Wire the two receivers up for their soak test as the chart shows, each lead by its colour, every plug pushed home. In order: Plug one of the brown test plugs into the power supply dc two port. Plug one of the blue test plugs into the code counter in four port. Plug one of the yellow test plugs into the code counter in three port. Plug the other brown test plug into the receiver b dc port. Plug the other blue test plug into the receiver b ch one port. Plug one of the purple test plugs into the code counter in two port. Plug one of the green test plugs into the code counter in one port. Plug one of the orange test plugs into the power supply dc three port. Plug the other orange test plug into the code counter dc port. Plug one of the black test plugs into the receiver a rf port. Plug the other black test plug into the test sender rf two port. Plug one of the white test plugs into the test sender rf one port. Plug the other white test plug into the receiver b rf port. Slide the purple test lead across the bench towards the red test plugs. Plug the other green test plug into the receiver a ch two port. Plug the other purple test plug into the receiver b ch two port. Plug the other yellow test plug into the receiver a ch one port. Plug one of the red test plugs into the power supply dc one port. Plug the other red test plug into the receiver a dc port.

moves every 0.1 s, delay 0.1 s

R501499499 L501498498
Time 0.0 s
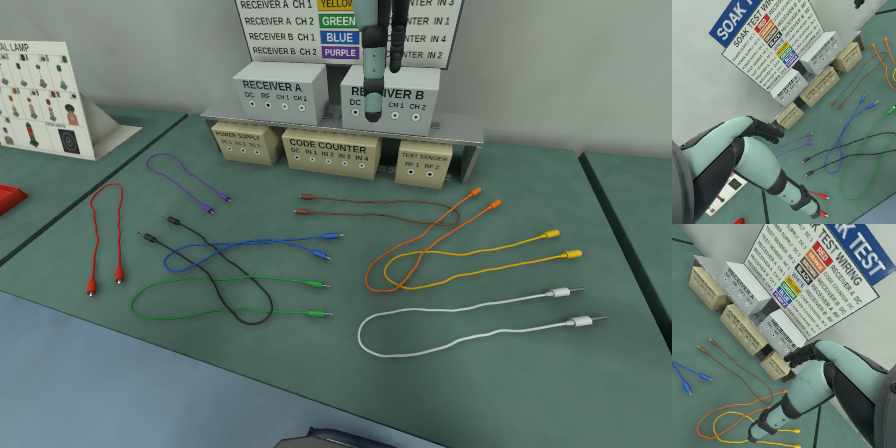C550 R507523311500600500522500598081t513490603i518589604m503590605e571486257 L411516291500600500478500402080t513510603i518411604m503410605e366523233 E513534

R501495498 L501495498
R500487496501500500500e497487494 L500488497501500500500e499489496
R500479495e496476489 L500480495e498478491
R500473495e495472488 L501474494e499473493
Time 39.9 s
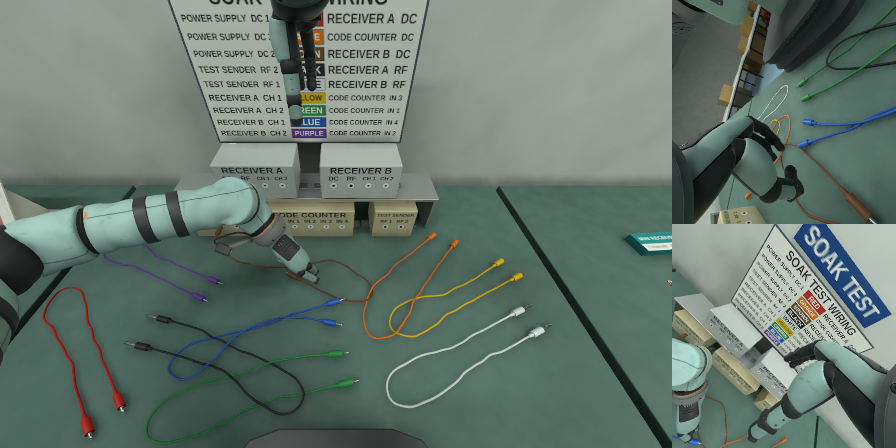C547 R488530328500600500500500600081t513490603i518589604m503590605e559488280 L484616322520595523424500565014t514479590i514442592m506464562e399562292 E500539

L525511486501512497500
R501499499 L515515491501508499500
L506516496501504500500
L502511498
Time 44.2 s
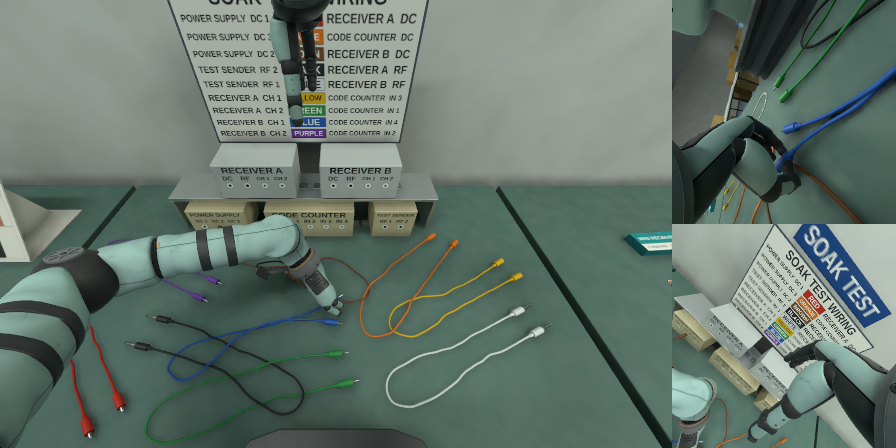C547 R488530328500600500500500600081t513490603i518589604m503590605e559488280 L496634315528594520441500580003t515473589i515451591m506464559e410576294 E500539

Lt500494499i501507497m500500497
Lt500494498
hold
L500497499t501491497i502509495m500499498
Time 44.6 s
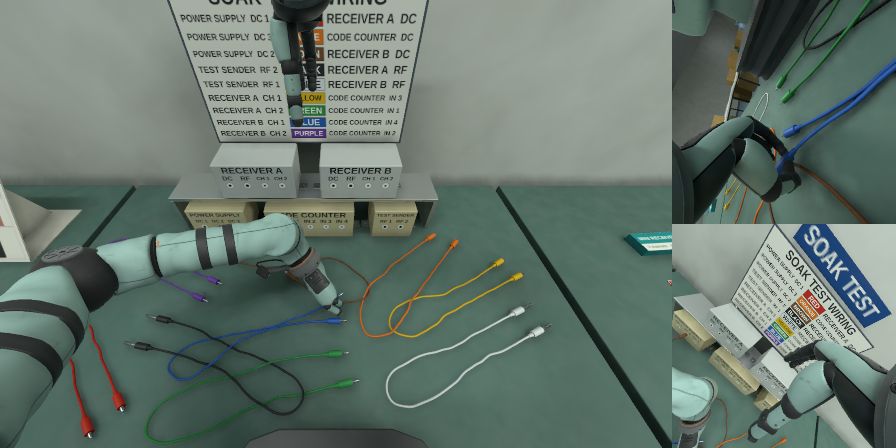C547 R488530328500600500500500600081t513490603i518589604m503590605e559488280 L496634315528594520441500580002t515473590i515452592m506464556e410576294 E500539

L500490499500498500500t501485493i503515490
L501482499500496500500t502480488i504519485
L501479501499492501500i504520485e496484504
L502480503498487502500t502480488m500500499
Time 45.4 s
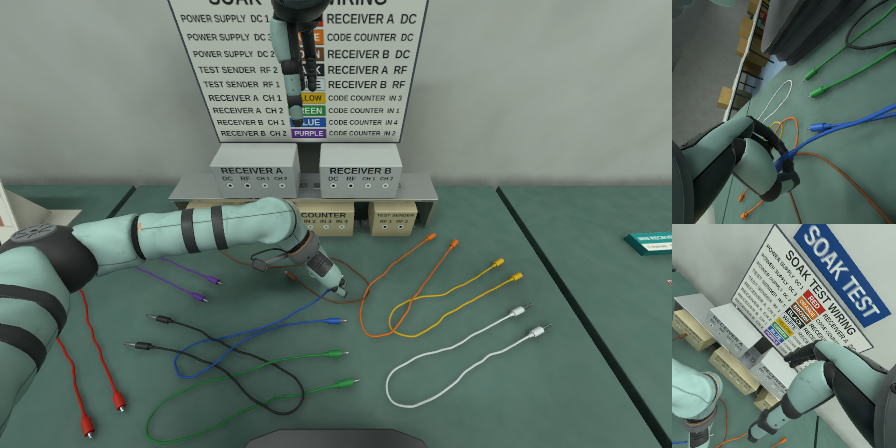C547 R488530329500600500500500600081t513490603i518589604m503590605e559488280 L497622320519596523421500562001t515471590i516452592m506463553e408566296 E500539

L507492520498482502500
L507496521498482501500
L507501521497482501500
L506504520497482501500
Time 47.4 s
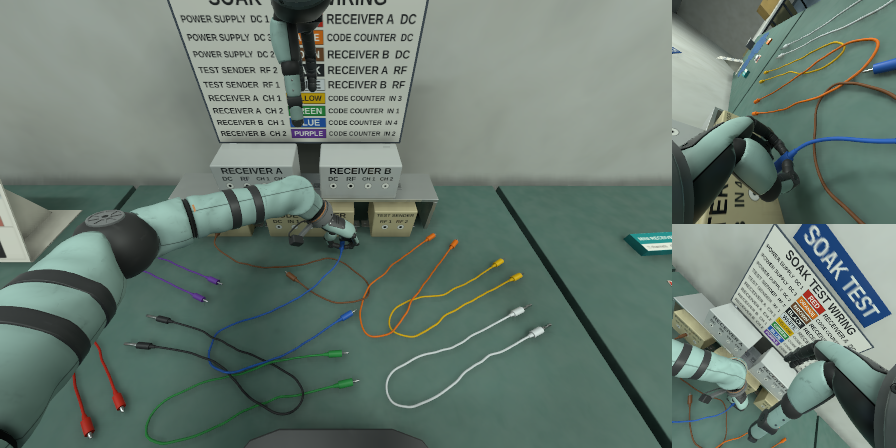C547 R488530329500600500500500600081t513490603i518589604m503590605e559488280 L502629349500600508400500499001t514471590i516453592m506463553e427567302 E500539

L500499511496500500500t504481489i505520484
L500499508
L500499506
L500499504503499500500
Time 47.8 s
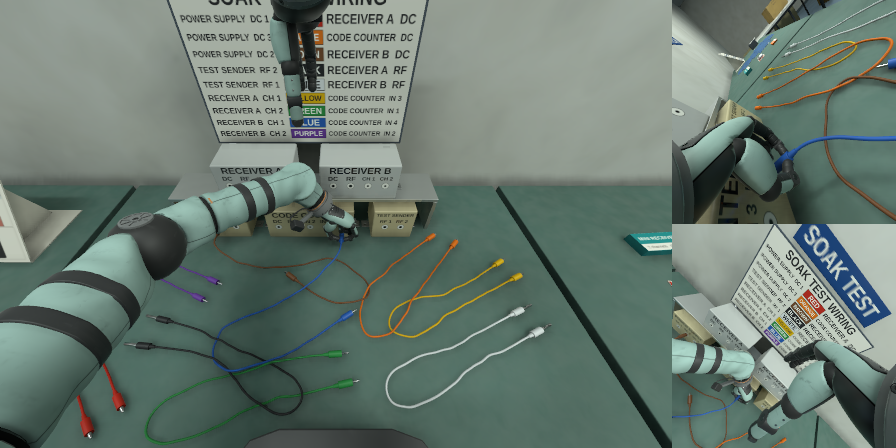C547 R488530328500600500500500600081t513490603i518589604m503590605e559488279 L502629355500600499400500499001t515471590i515453592m506463553e435569303 E500539

L500498503
L500498502502498500500
L500498501
L500497500501499500500
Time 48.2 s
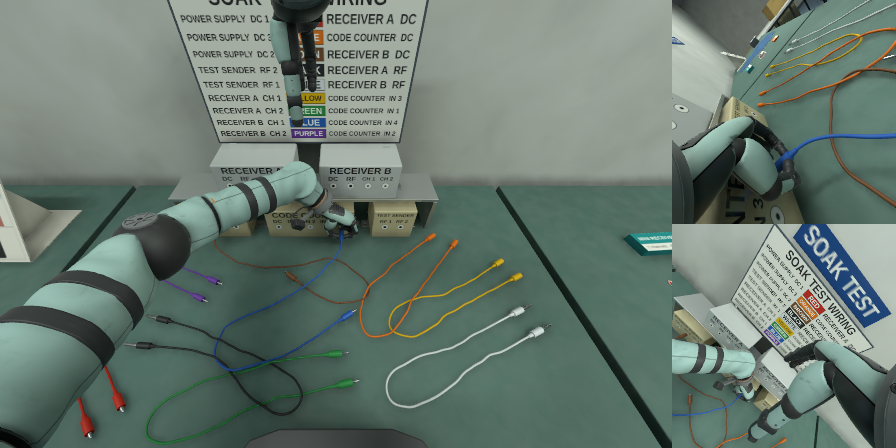C547 R488530328500600500500500600081t513490603i518589604m503590605e559488279 L502629358500600501400500498001t515471590i515453592m506463553e436569303 E500539

L500497500
hold
hold
hold
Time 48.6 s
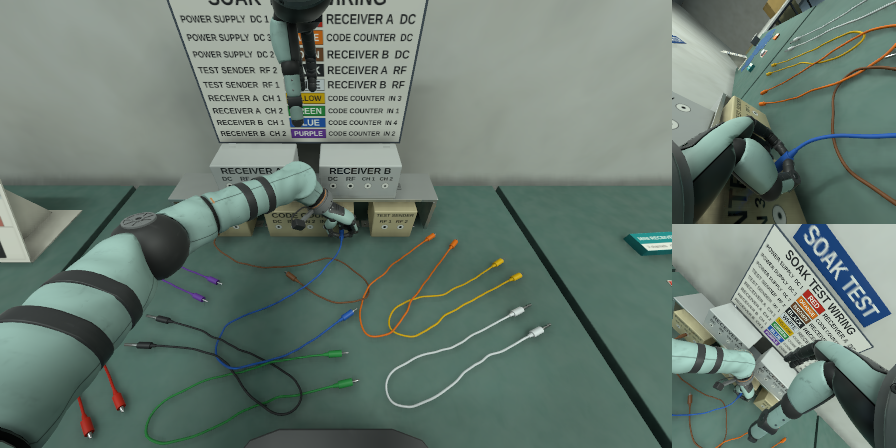C547 R488530329500600500500500600081t513490603i518589604m503590605e559488280 L502629358500600502400500496001t515471590i515453592m506463553e435569303 E500539

L499497500502500501500
L499497502503501501500
L499497503503503500500
L499497503504503500500
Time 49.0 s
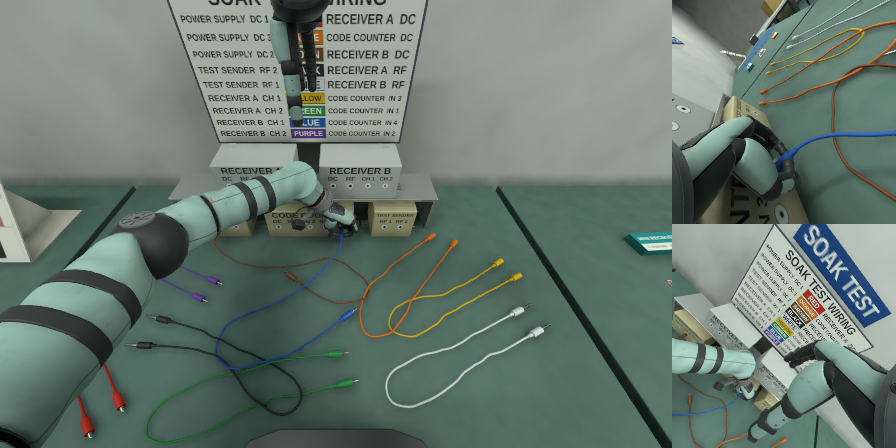C547 R488530328500600500500500600081t513490603i518589604m503590605e559488280 L502629359499600504400499497001t516471590i515453592m506463553e435568303 E500539

L499498504505503500500
L498498504505503500500
L498497504504502500500
L498497505504502500500
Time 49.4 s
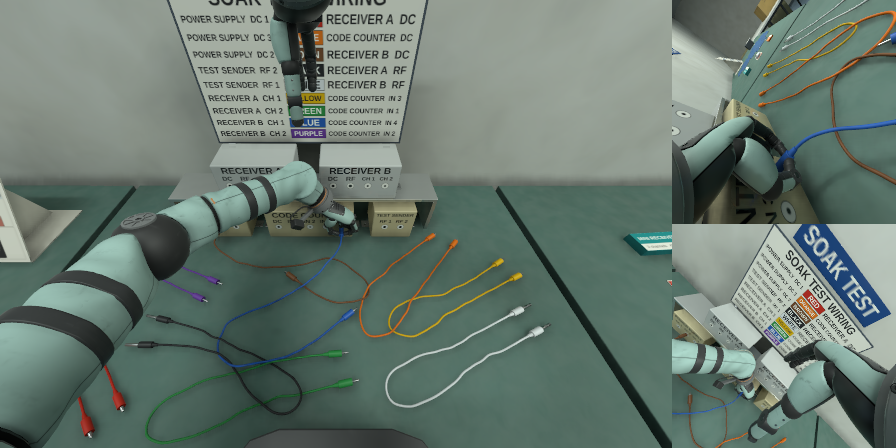C547 R488530329500600500500500600081t513490603i518589604m503590605e559488280 L502629361500599511400499503001t517471590i515453592m506463553e435569303 E500539

L498498506504503500500
L498498506503503500500
L497498507
L497498506t499481490i505520483
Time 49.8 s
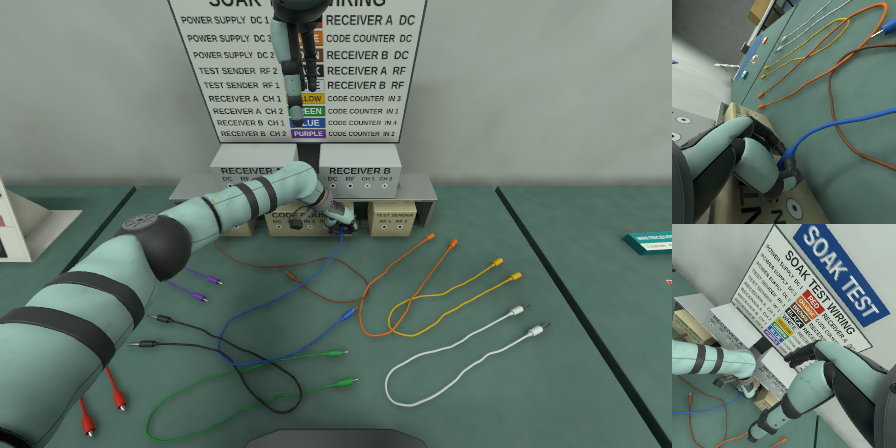C547 R488530329500600500500500600081t513490603i518589604m503590605e559488281 L502629362500599516400499507001t518471590i515453592m506463553e436569303 E500539

Lt499480488i505520485
hold
hold
L497498502t499485491i503516489
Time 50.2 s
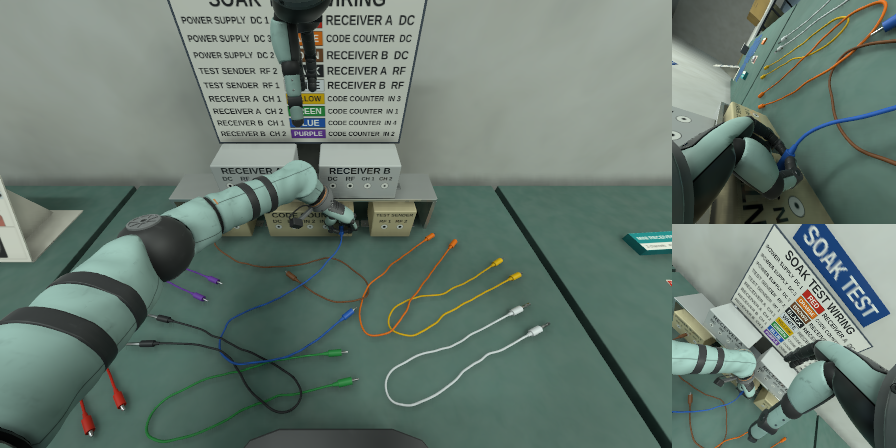C547 R488530329500600500500500600081t513490603i518589604m503590605e559488281 L502629363500599516400499508001t519471590i515452593m506463553e437569304 E500539

L497497499t499495497i501506497
L497494490t500501500i500499500
L497490480e476491501
L497478471t501502500i500499499e470482501
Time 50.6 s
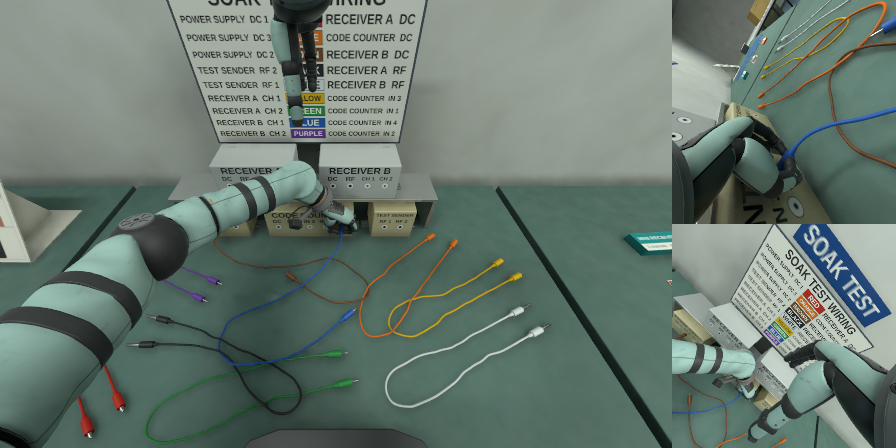C547 R488530329500600500500500600081t513490603i518589604m503590605e559488280 L501628362500599516400499507001t518471590i516451593m506463553e433569303 E500539

L493466467500501499500t501503500i500498499e467477499
L483466467500502499500t498505500i499494499m500501504
L472471469501503500500t497503500m500501506
L464477471501504500500i499497500m500501506
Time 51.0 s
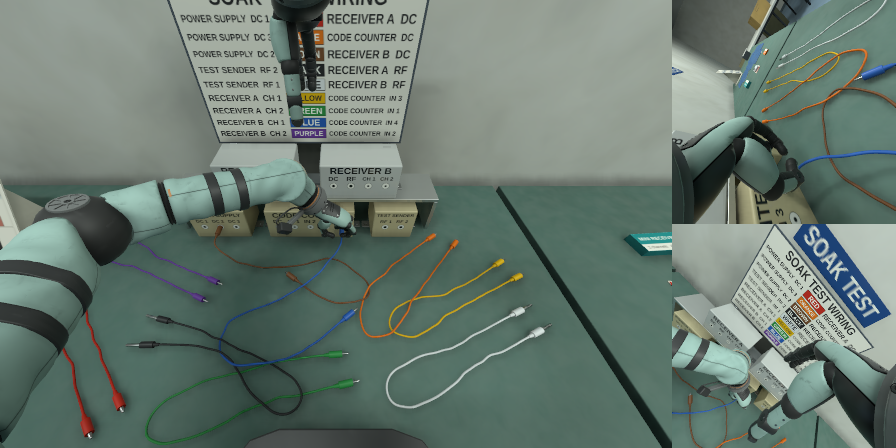C547 R488530328500600500500500600081t513490603i518589604m503590605e559488280 L498616348501598518400500508005t519474590i515449592m506463553e417559302 E500539

L460480473501504500500t498500500i500499500m500500505
L459482474501504500500t498500500m499500504
L458482473501504500500
L459482473501504499500e461486470
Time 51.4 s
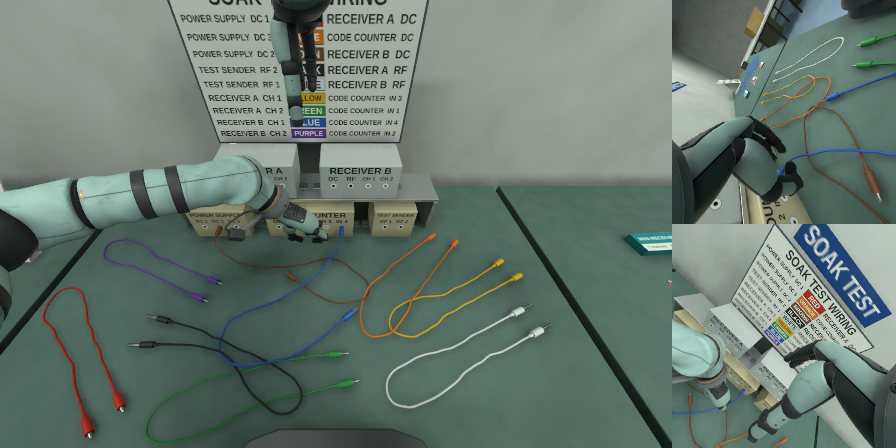C547 R488530329500600500500500600081t513490603i518589604m503590605e559488280 L483608338502598521401500512008t516475590i515446592m506464560e398552293 E500539

L459482474501504500500
L458483474501505500500
L458484473502505500500
L458486473502504500500
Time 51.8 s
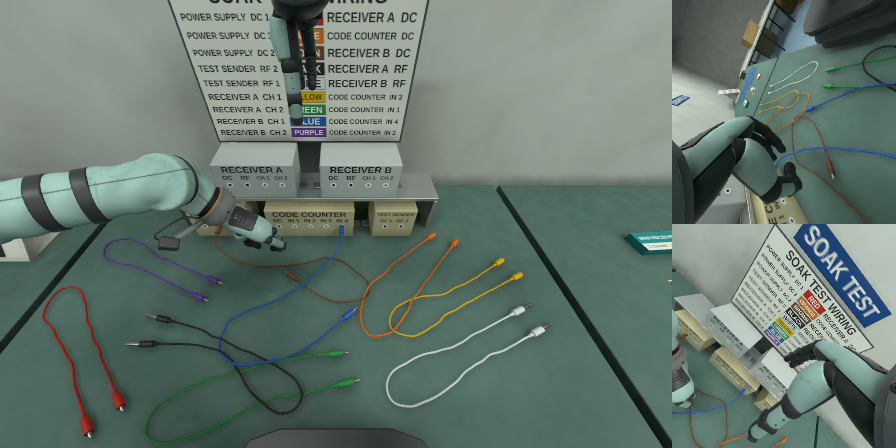C547 R488529328500600500500500600081t513490603i518589604m503590605e560488280 L462599325505597525402500519008t514476590i515445592m505464562e381546277 E500539

L458487473501504500500
L458488473501504500500
L457489473501504499500
L457490473501504499500
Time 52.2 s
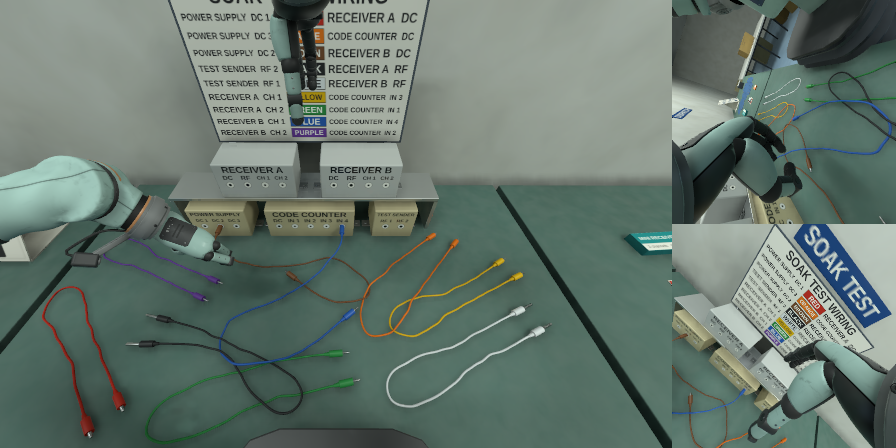C547 R488529328500600500500500600081t513490603i518589604m503590605e560488280 L443594314507596528403500524008t514476590i515445592m505464562e370538257 E500539

L458490474502504500500
L465491477501503500500
L472492481501503500500
L474493483501503500500
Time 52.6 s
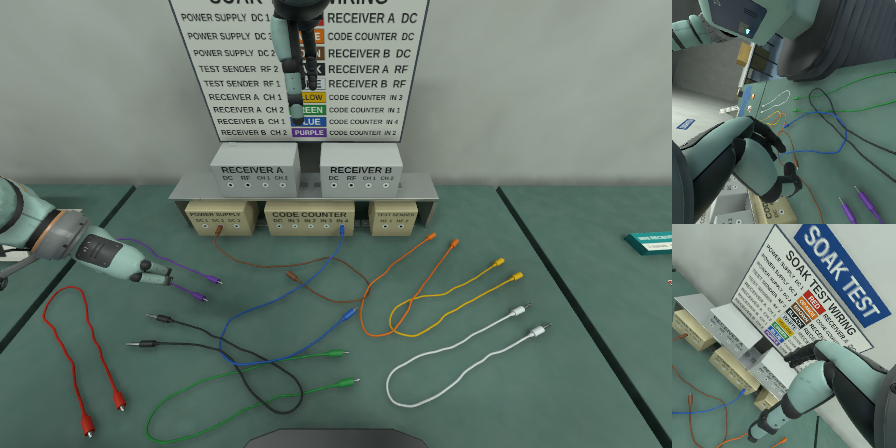C547 R488529329500600500500500600081t513490603i518589604m503590605e560488280 L427591305510595531404500529008t514476590i515445592m505464562e368528238 E500539

L474494484500502500500
L475494484500502500500e497508477
L479494486501502500500e497512480
L488496490e498509488
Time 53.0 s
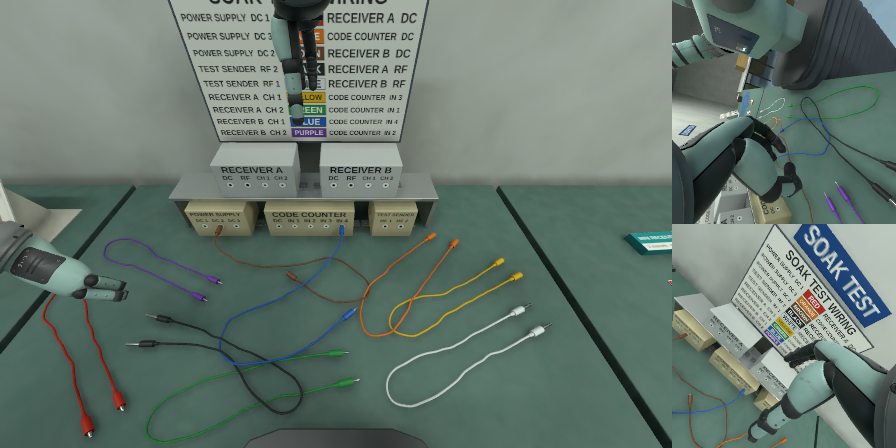C547 R488530329500600500500500600081t513490603i518589604m503590605e560488280 L414588297511594532405501532008t514476590i515445592m505464562e368524227 E500539

hold
hold
hold
L501498499500501500500
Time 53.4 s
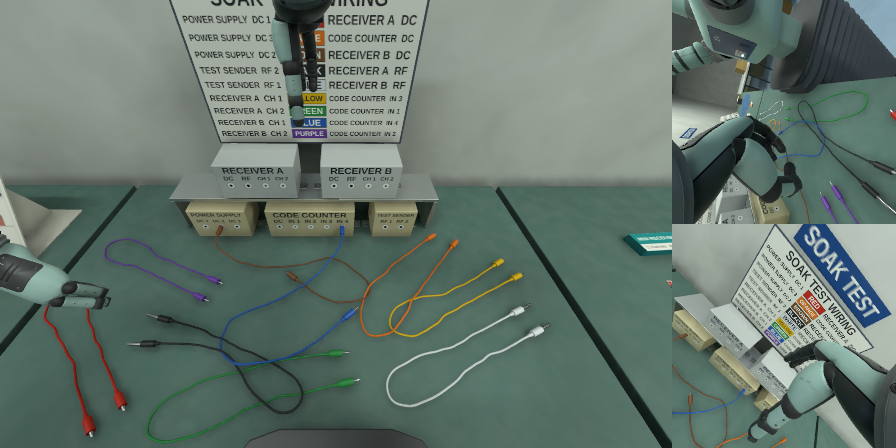C547 R488530329500600500500500600081t513490603i518589604m503590605e560488280 L411588295512594532406501533008t514476590i515445592m505464562e368527224 E500539

hold
Rm500499500
R501498498i498500500m500484499
Ri496500500m500463488
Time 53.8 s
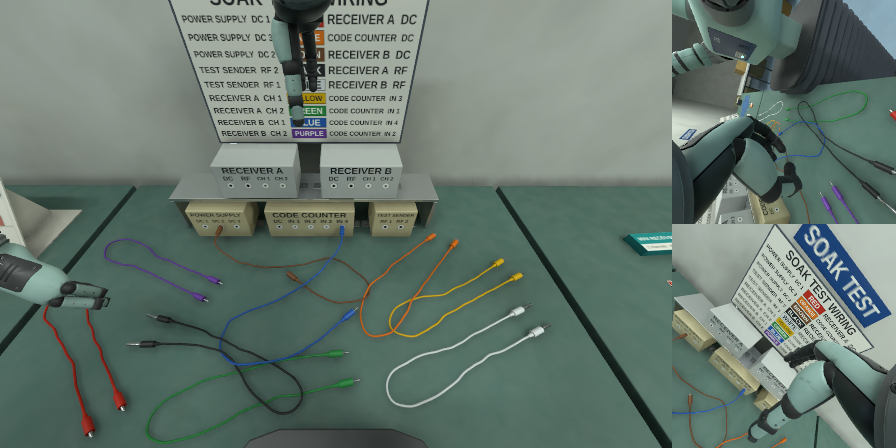C547 R488530329500600500500500600081t513490603i518589604m503590605e560488280 L411587295512594532406501534008t514476590i515445592m505464562e368527223 E500539

Ri496500500m501452468
Ri497500500m502462463
Rm502482471
hold
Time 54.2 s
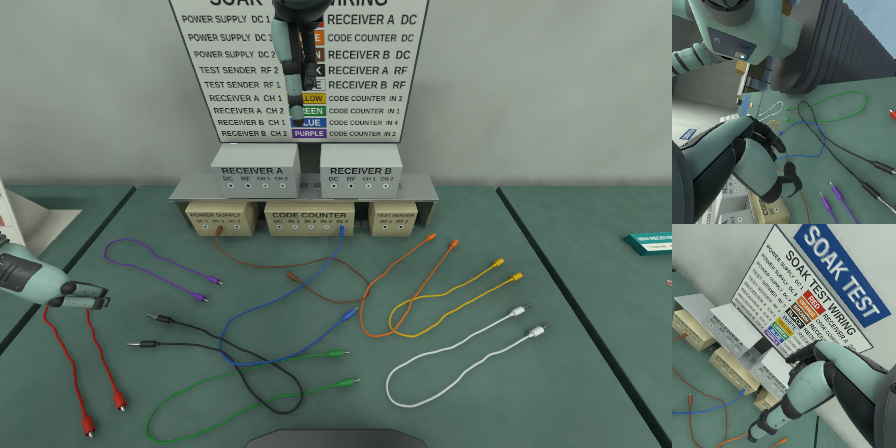C547 R488530329500600500500500600063t513490603i514589604m504542579e560488280 L411587295512594532406501534008t514476590i515445592m505464562e368527224 E500539

Rm500498494
Rm500500496
R501500499t500506501i499495501
R501503499t500509500i499490498
